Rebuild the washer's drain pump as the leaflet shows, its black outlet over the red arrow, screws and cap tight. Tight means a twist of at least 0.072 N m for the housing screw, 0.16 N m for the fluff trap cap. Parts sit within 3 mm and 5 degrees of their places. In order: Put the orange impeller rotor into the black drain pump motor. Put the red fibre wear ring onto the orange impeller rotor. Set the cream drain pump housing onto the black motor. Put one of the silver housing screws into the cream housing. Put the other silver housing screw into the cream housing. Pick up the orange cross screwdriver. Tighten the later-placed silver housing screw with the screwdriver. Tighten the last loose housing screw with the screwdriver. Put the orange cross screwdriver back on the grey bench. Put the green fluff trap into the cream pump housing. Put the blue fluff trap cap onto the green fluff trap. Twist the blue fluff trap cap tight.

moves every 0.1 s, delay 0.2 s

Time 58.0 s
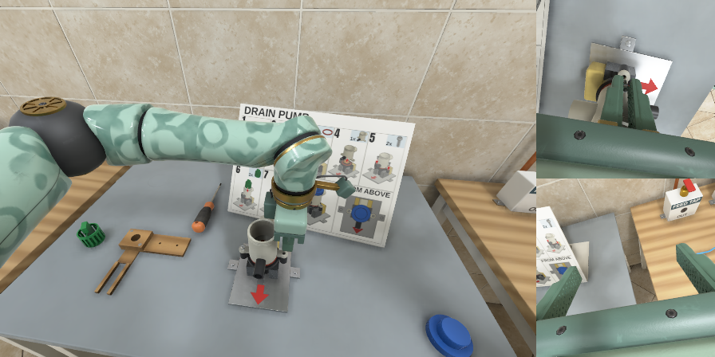C540 R619528301518564575598497480110e637529204 L512596320500600500487500401008e441535314 E508539

L499505500
L499505500
L499505500
L499505500
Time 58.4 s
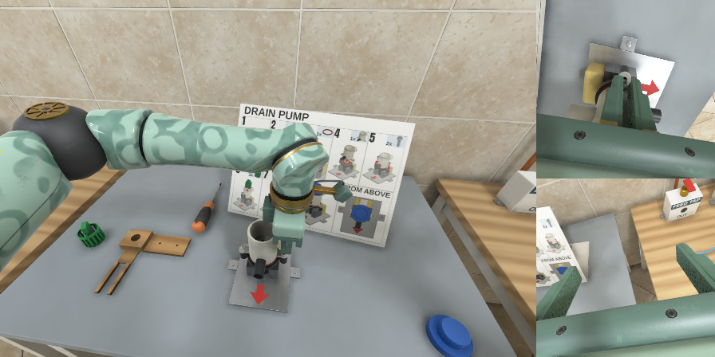C540 R619528301518564575598497479110e637529204 L512599320499600500487500401008e440536314 E508539

L500505499
L500505499
L500505499
L500505500
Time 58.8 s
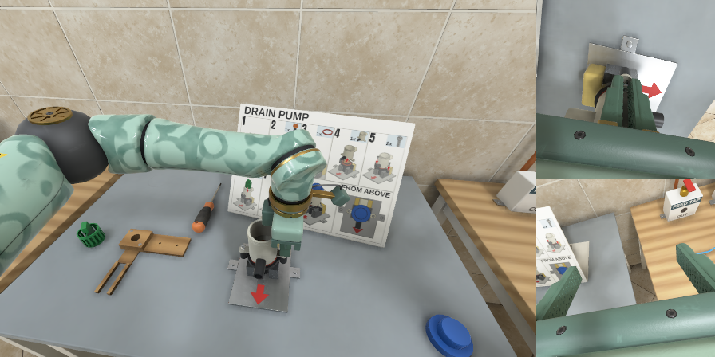C540 R619528301518564575598497479110e637529204 L512601320499600500487500401008e440538315 E508539

L500505500
L499504499
L500499499
hold
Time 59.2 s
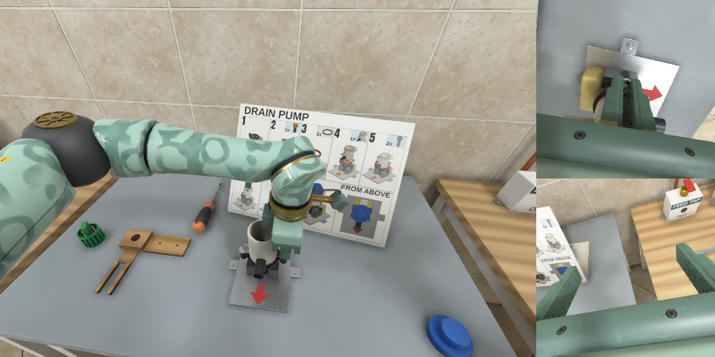C540 R619528301518564575598497479110e637529204 L512603321500600501487501401008e440539315 E508539

hold
hold
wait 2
L499499499500500500511
hold
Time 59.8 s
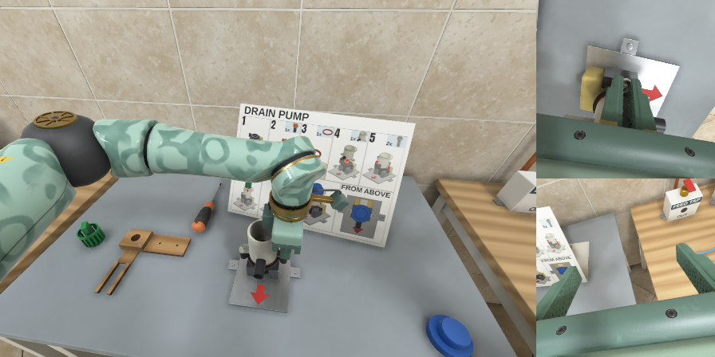C540 R619528301518564575598497479110e637529203 L512603321499600501487501401008e440539314 E508539

hold
L500500500
L500497500
L500486500
L499473500
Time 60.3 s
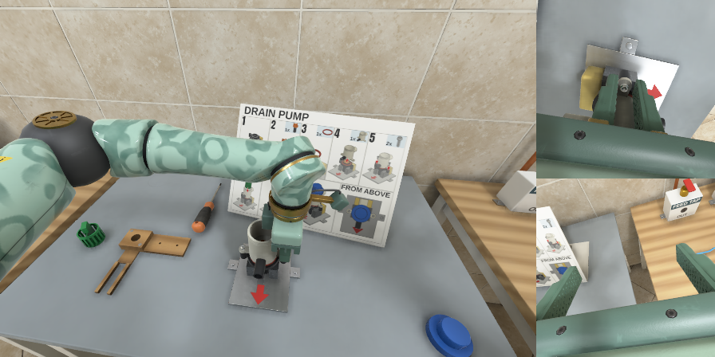C540 R619528301518564575598497479110e637529203 L512603320499600501487500401019e440538314 E508539

L498461501500498500500
L497453503500493500537
L492454506499482501500
L487462510499473502500
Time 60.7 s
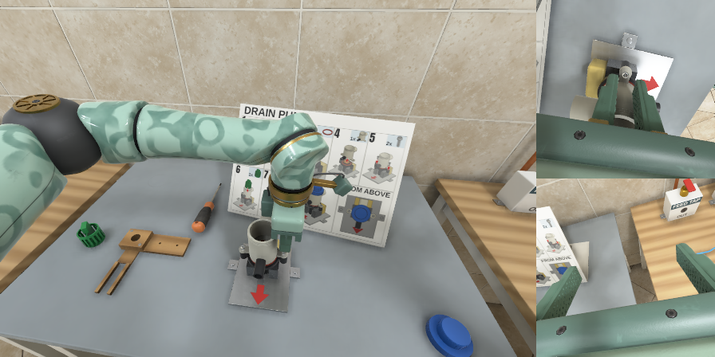C540 R619528301518564575598497479110e637529204 L511587321500600501491501400033e439529313 E508539

L485479513499467502500
L484494513499464502500
L483503514499463503500
L483506513499462503500
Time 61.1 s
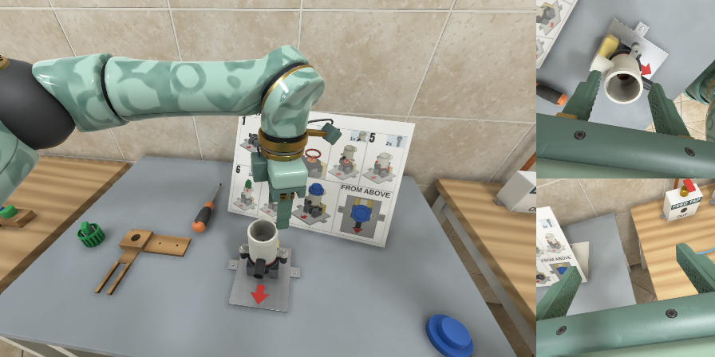C540 R619528301518564575598497480110e637529204 L505576326498600498539499408056e435524312 E508539

L484507513500462503500
L484508513500463503500
L484508513499463502500
L483507514499462502500
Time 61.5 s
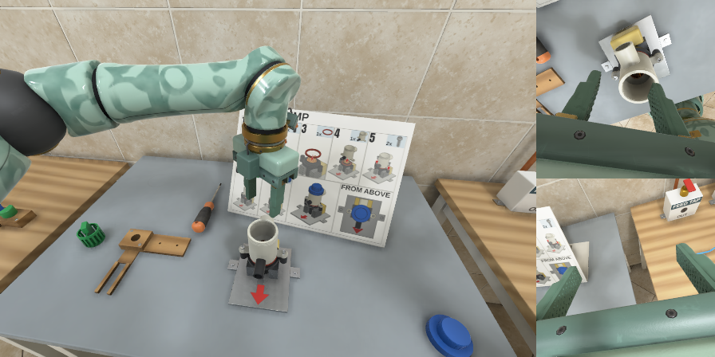C540 R619528301518564575598497480110e637529204 L497579332496600495583501444056e431527312 E508539

L484507513500463503500e492514501
L484507513500463503500e493513501
L484507513500463503500
L484507513500463504500
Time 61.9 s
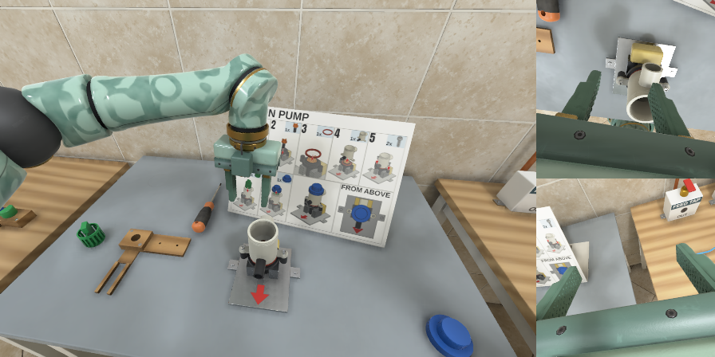C540 R619528301518564575598497480110e637529204 L491582338496600492600503492056e427533313 E508539

L484507514500463505500
L484507514500463505500
L484507513500463505500
L483507513500463505500
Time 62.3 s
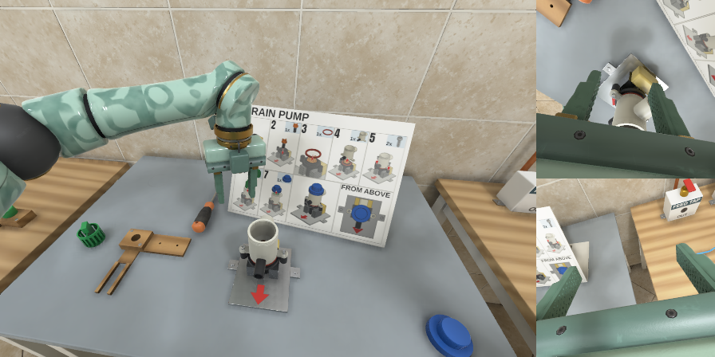C540 R619528301518564575598497480110e637529204 L484586344496599489588509547056e424536312 E508539

L483507513500463506500
L484507513500463506500
L484507513500463507500
L484507513500463507500
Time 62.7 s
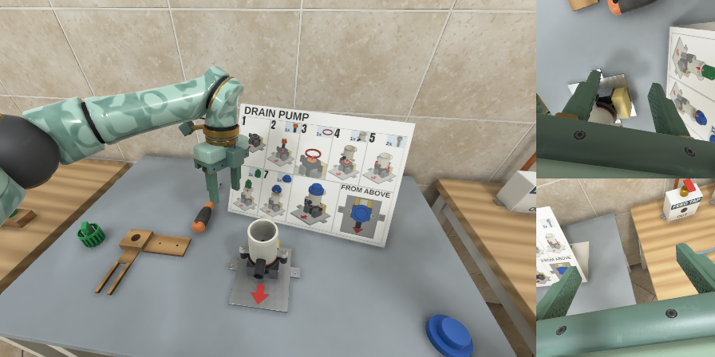C540 R619528301518564575598497480110e637529204 L477589350496599486547514587056e423539312 E508539

L484507513500464507500
L484507514501464507500
L484507513500463507500
L484507513500463507500
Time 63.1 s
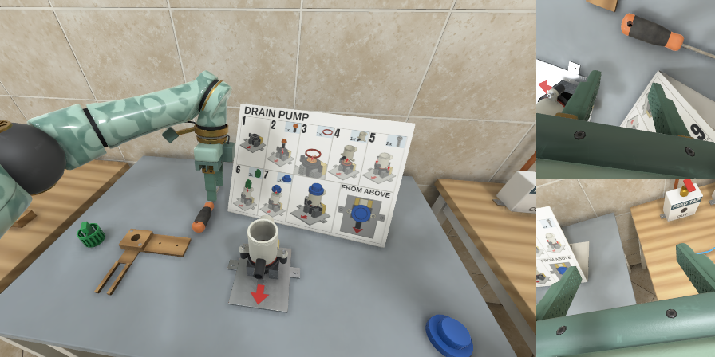C540 R619528301518564575598497479110e637529203 L469593357495598483484516597056e424542313 E508539

L484507513500464507500
L485509512500463507500
L487513511500463507500
L489517509500464507500
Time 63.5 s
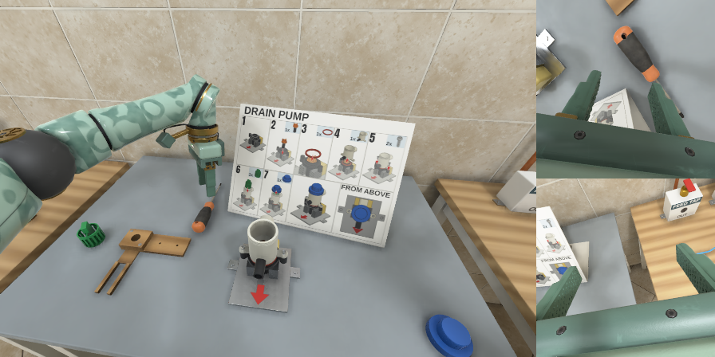C540 R619528301518564575598497479110e637529204 L462596363496598479432513572056e427545313 E508539

L492524506500465508500
L495528503500469508500
L498525501500476506500
L500518500501484504500
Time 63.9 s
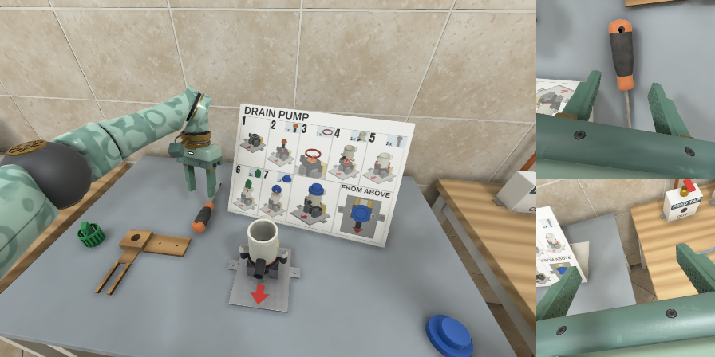C540 R619528301518564575598497479110e637529204 L459605366497597476406505532056e430551313 E508539

L500509499501492502500
hold
hold
L502506501500501500500
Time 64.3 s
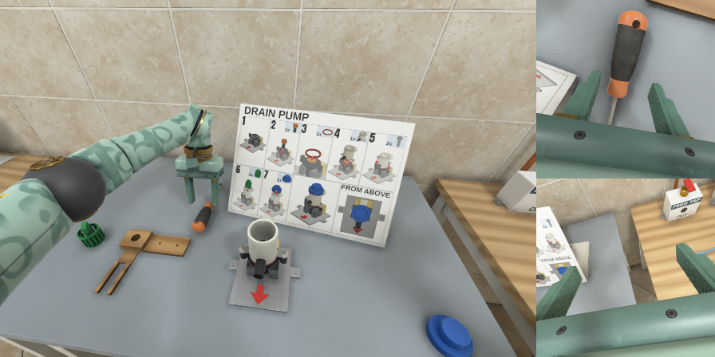C540 R619528301518564575598497479110e637529204 L458611366498597476401500512056e431554313 E508539

L505514502500502500500
L504517501
L502516500
L500509500
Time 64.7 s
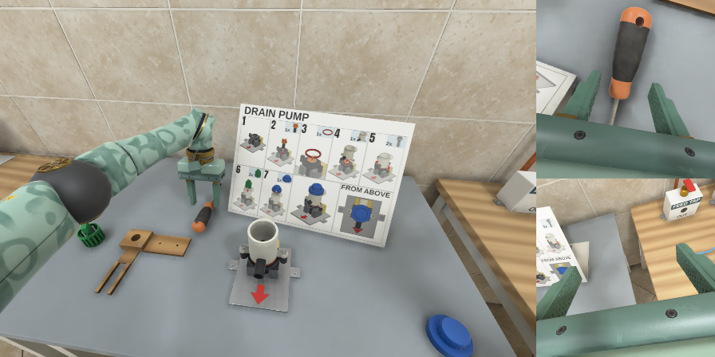C540 R619528301518564575598497479110e637529203 L460616367497597476401500514056e435556313 E508539

hold
L500499500
L500499499500500500460
L500500499500500500460
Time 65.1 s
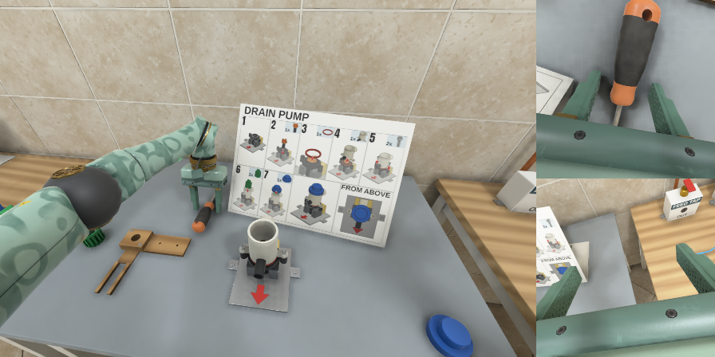C540 R619528301518564575598497479110e637529204 L460619367497597476401500514056e436558313 E508539

L500500500500500500462
hold
hold
hold
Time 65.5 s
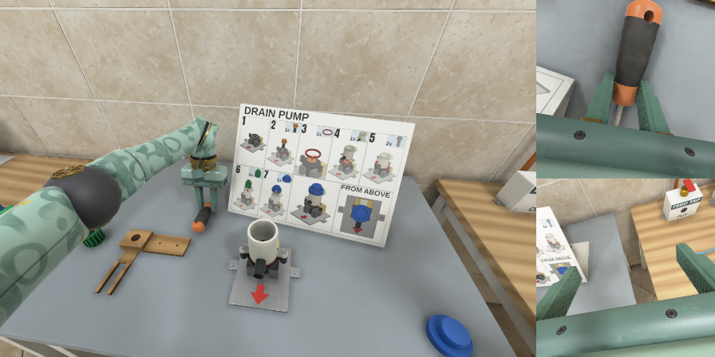C540 R619528301518564575598497479110e637529204 L460619367497597476401500514027e436558313 E508539

R492505508500497503460 L499488500
R483511517499493506460 L500476500500502500500
R475515524499490508460 L501467499501507497500
R469518529499488509500 L503462497502513494500
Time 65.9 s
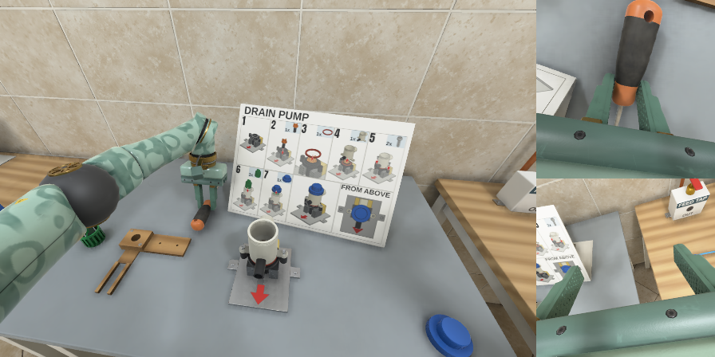C540 R614531306509565575599502486070e639533209 L460612367497597476401501517027e435555313 E508539

R462517531498487509500 L503470496503519491500e477491497
R456514529498486507500 L504483494504524488500
R451512526498486505500 L504490493504527487500
R449510523498486505500 L505492493504528488500
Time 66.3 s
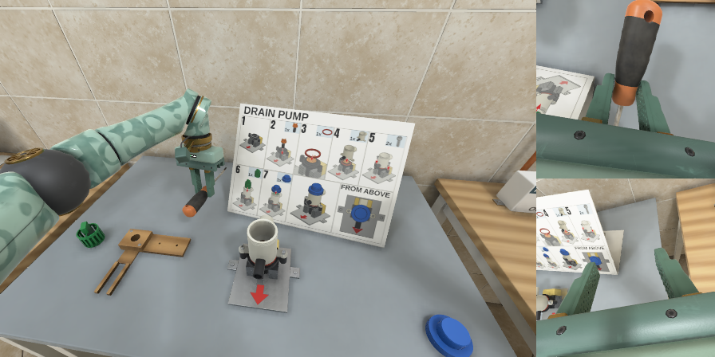C540 R599538317488567573599514504065e639549234 L461602365503598481410511542027e424551312 E508539

R449507520498486504500 L506494493504527488500
R448506517498486502500 L505494493504527487500
R446504512499486501500 L505493493504527487500
R446502509499486500500 L505493492504526488500
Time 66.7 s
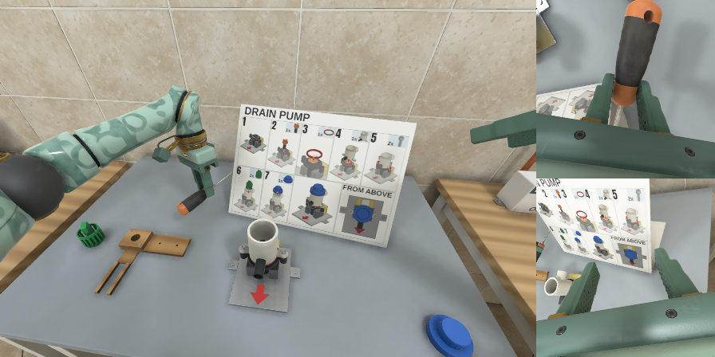C540 R575542327469569566595519524065e631553255 L464599362514598484439521576027e417551310 E508539

R446502506499486499500 L505493492505526488500
R445502503499486498500e473499535 L505493492505527487500
R446501499500487497500e471498533 L505493492504527488500
R446500497500487497500 L504493491504527488500
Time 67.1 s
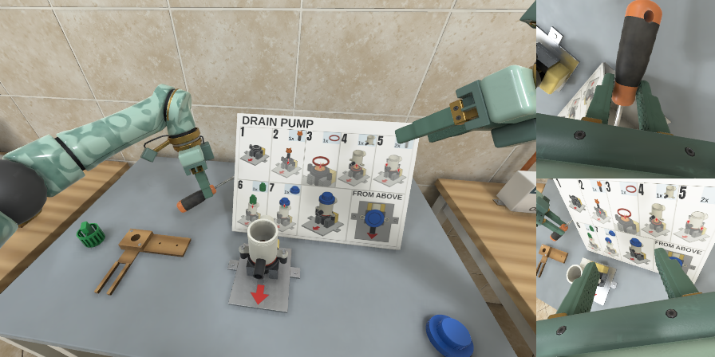C540 R551543330457571557588518544065e620553271 L466596359526595483479523595027e412552308 E508539

R446500493500487496500 L504493491504527488500
R446501490501487495500 L504493491504527487500
R447501487502487495500 L505492491505527487500
R448501484502487494500 L504492491505527488500
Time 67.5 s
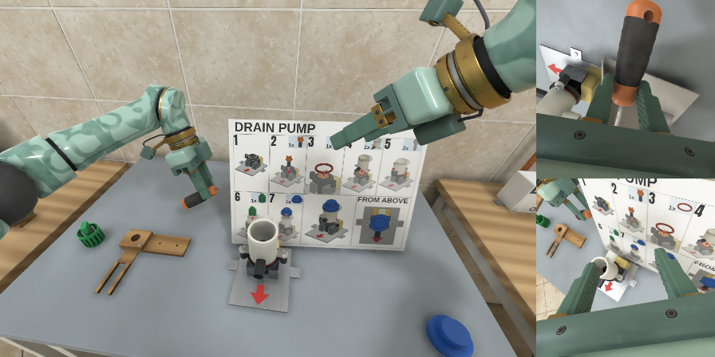C540 R524544327451574547577511562065e607549284 L468593355536590475529515595027e411552307 E508539

R450502482501487493500e463489520 L504492491505527488500
R452503482501488493500 L504492491505527487500
R461502485502490495500 L504493491506527487500
R473501488502493497500 L504493491507527487500
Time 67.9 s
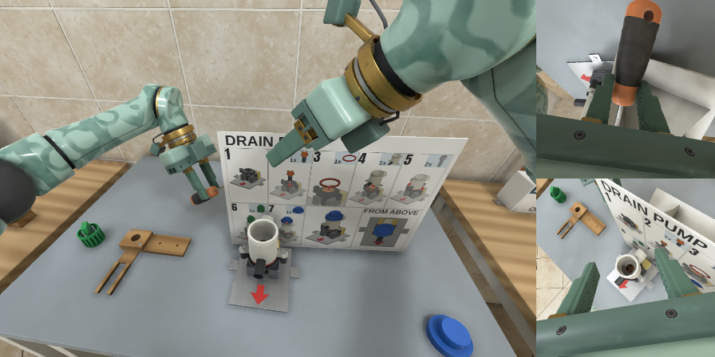C540 R502546320452578539565502576065e591543293 L470590352540585466566498575027e411550308 E508539

R486500493501496498500 L504493491508526487500
R495500497 L504493491510525486500
L504492492511524486500
L504493492512523486500
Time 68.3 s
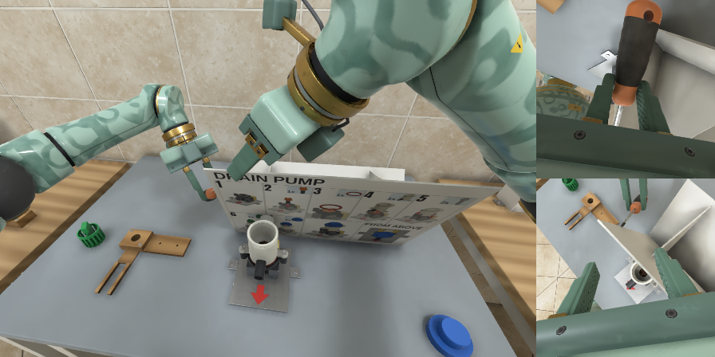C540 R497546318452579538561500579065e584541295 L472588348543582462587474542027e411549308 E508539

L504493493514522485500
L504493493515521484500
L504493493515520484500
L505493493515520483500
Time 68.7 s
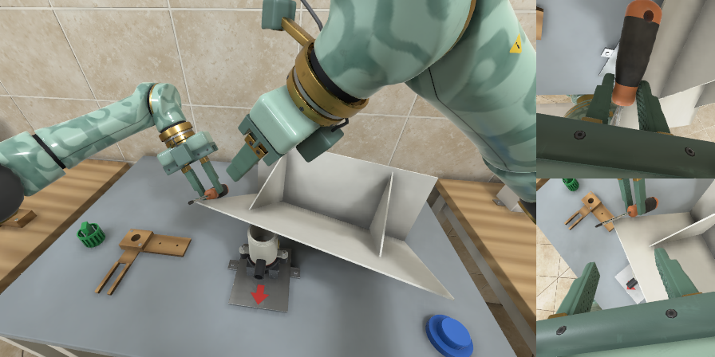C540 R497546318452579538561500579065e584541295 L473585345548580464587452508027e407550306 E508539

L505492493516519483500
L505492492516519483500
L505492492515519483500
L505493492515519483500
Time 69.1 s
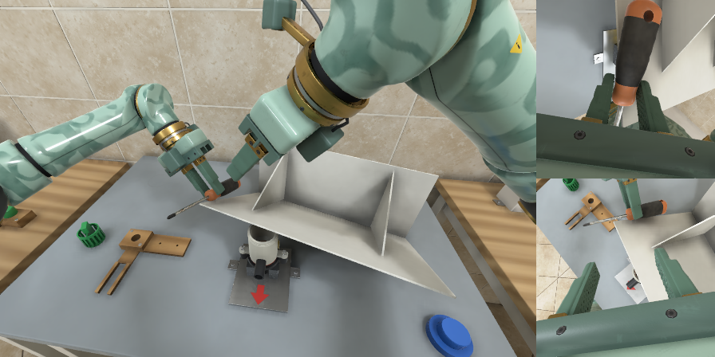C540 R497546318452579538561500579065e584541295 L475582342557575467569434469027e402553303 E508539

L504493493516519483500
R500499499 L504493492516519483500
L505492492516519483500
L505492492516519483500
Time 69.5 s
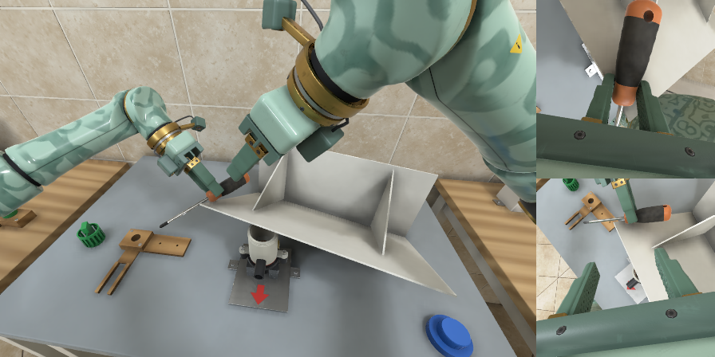C540 R497546318452579538561500579065e585541295 L477579339566567466537432437027e399556300 E508539

L504492492515519483500
L504492491515519483500
L504492491516519483500
L504493491516519483500
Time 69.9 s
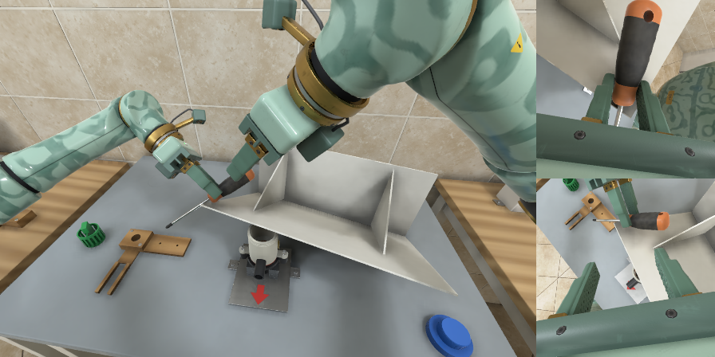C540 R497546318452579538561500579065e585541295 L479575335572557461494448415027e398558299 E508539

L504492491516519483500
L503492491516519483500
L503493491515519483500
L503493491514518484500
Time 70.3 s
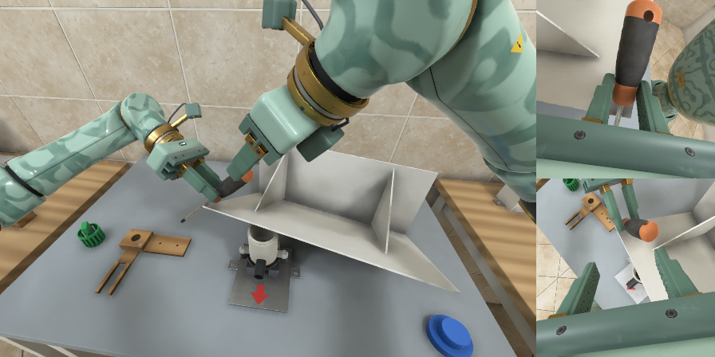C540 R497546318452579538561500579065e585541295 L481573332573550454462473411027e399560299 E508539

L503494493512515487500
L502496495509510491500
L501498497505505495500
hold
